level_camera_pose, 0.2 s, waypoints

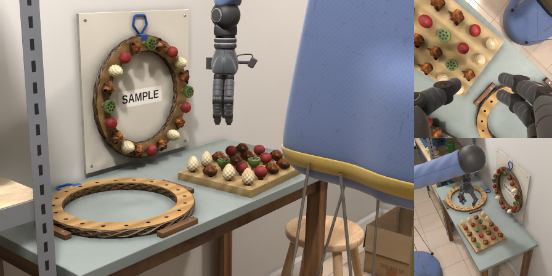R 48 334 1572, -1 100 -2, -9 -2 -100, 57, tips 0 -46 177, 15 33 178, -15 33 178. Base. Camera 546, 0 25 97, 100 0 0
R512584643499600498491498400057t500500500i500500500m500500500 B500500500

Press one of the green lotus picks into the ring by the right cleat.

R525588653500600498504498400044t500512500i500497500m500497500
